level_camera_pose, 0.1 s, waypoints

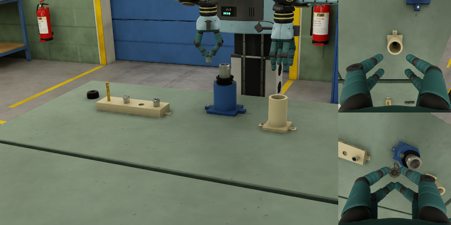R 120 392 1646, -1 100 0, 100 1 -8, 19, tips 19 -18 131, 19 18 131, -19 6 127, -19 -6 127. L 339 397 1466, 0 100 0, 45 0 89, 47, tips 19 31 131, 19 -32 131, -19 -32 131, -19 31 131. Base. Camera 619, -2 35 94, 100 5 0
R530598661499600500600501492019t500500500i500500500m500500500r500500500 L585599616500600500545500589047t500500500i500500500m500500500r500500500 B500500500

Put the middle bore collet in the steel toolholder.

R543596660500600500600500498005t500515494i500477490m500490495r500510495 L585599616501600500544500590048m500499500
